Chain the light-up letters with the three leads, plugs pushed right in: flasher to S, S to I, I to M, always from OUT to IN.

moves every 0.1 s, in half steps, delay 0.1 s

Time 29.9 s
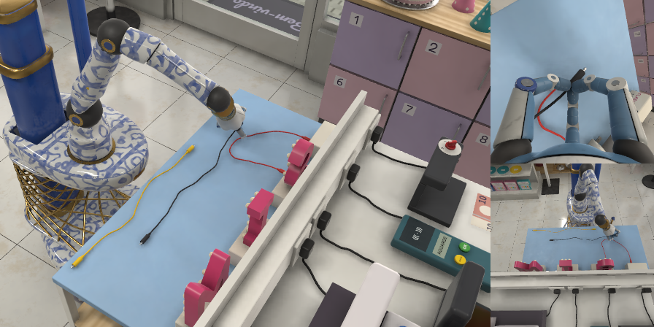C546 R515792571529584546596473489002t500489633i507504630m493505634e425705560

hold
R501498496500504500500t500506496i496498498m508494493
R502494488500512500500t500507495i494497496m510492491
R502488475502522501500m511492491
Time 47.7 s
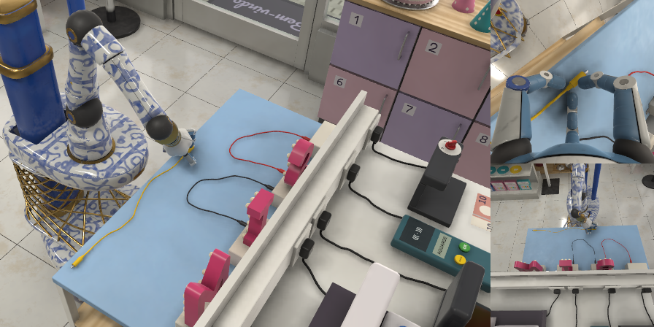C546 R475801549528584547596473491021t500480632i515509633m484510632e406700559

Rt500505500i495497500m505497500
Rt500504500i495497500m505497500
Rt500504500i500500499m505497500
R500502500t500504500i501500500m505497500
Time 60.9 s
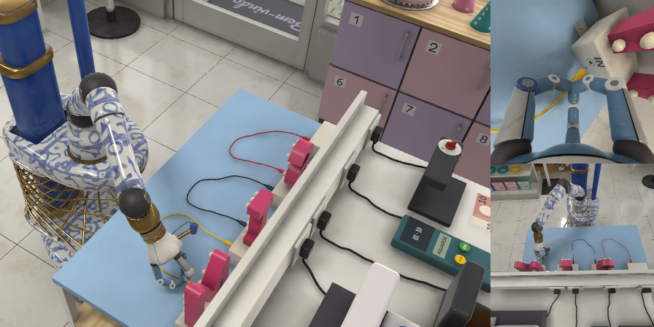C546 R481795427548580465482470406001t500490633i506502629m494506634e419720520

R503502499500502500500
R506502496500504500500
R508502494500506500500
R508502494502506501500
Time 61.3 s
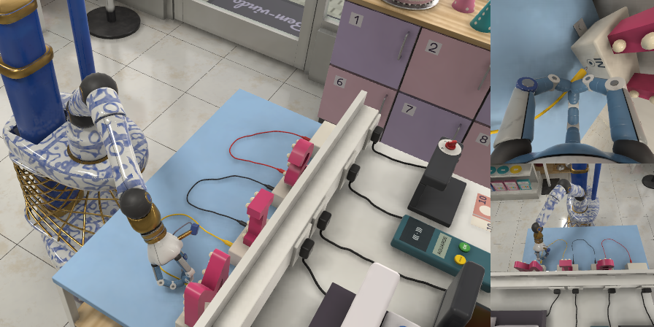C546 R482795426548580464481470407001t500490633i506502629m494506634e420721520

R509500497
R510498495
R508500494499498502500
R508500494500496500500
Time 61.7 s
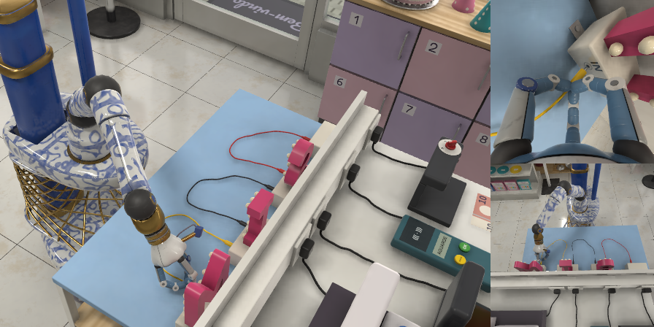C546 R483796425547581464478470407001t500490633i506502629m494506634e422722519

R511500493498494499500t500509494i493498496m513490489
R513500494498492499500i492497495m514489488
R515500492
R517500493t500510493
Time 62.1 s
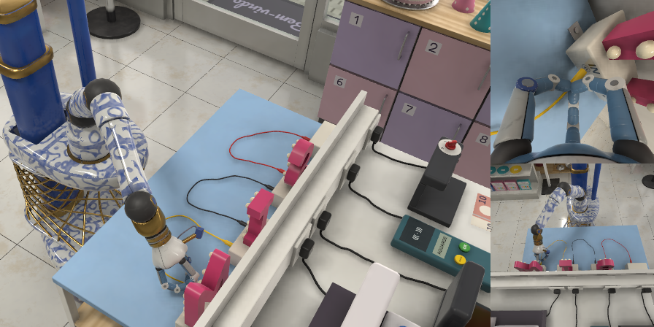C546 R484796424548581465483470406001t500490633i506502629m494506634e422723517

R520500492
R521500492
R514502494
hold
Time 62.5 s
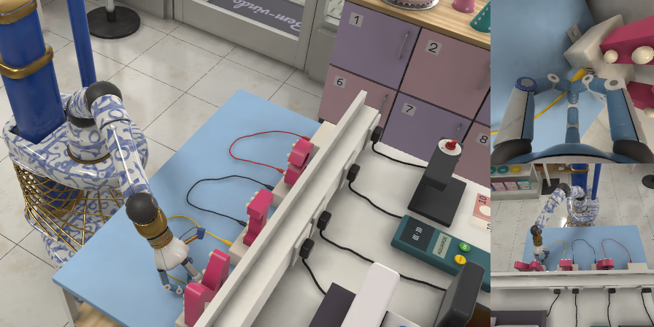C546 R486795424548581466483470406001t500489632i506501629m494505634e423725517

hold
R508502496t500509494i494499496m512492489
R503502499t500501497i502503500m502498494
R500502500t500491501i511508503m491504498
R498500499t500488500i514510504m486506499
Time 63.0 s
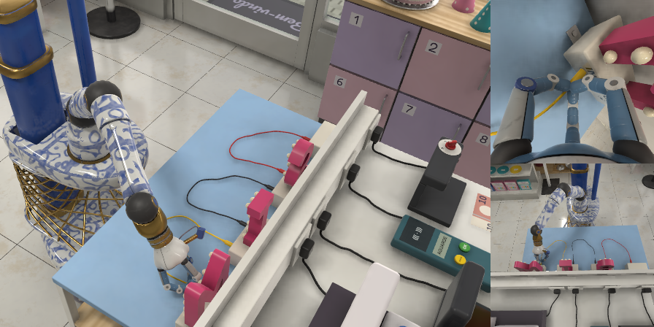C546 R486795424548580465483470406001t500489632i506502629m494505633e423724517

R495494503502498501500t500487502i514510505m485507501
R492486506t500494500m491505501
R484476510500500500500i503502501m497502501
R477466514
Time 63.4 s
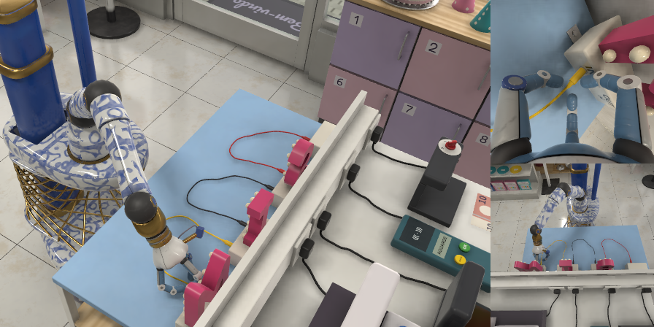C546 R485794424548581466484470406031t500476633i520512633m480511632e422724517

R464448520i499499499
R454432527
R443418534
R440416536
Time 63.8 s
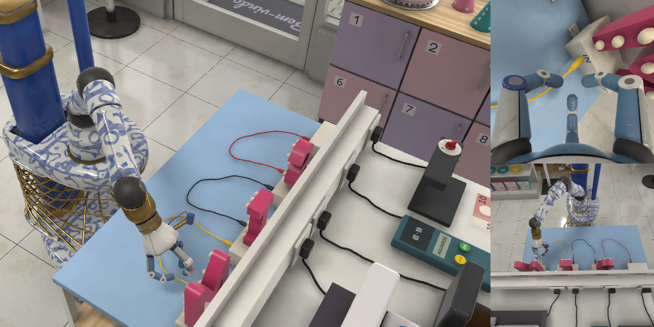C546 R478784428548580465483470406031t500476632i520512633m480512633e417716523

R448428532
R459448523
R477472512
hold
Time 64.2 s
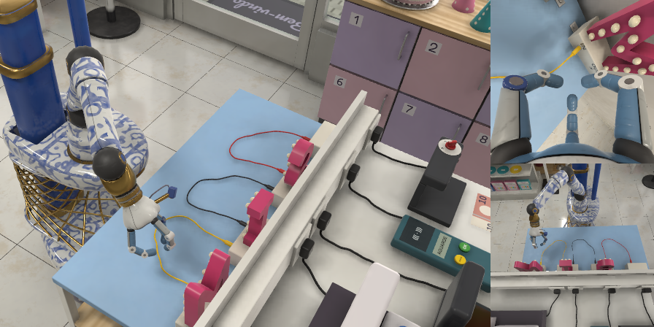C546 R467769435549580465483470406031t500477632i520512632m480512633e410709533

hold
hold
hold
hold
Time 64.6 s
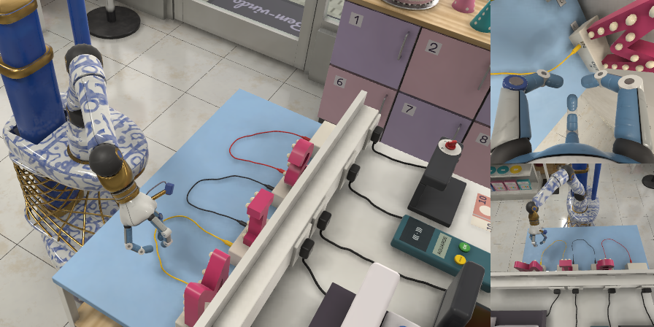C546 R466768435548581466484470406031t500477632i520512632m480512633e409708533

hold
hold
hold
hold
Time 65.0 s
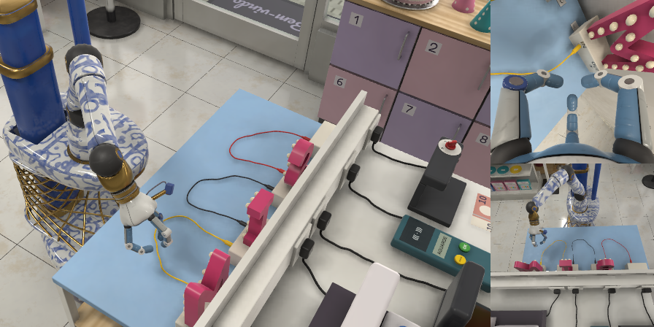C546 R466768435548581466484470406031t500477632i520512632m480512633e409708533

hold
hold
hold
hold
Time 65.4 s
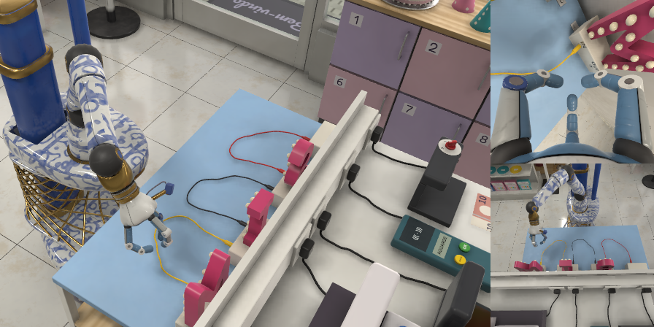C546 R466768435548581466484470406031t500477632i520512632m480512633e409708533

done
